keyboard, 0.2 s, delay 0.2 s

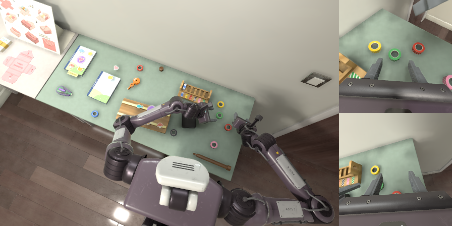R 398 1033 318, 16 72 68, 88 20 -42, 61. L 259 1092 355, 73 67 12, 16 0 -99, 60. Base. Camera 1151, 1 95 32, 100 -1 0

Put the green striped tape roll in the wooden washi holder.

R> d8 f4 s6 q1 l3
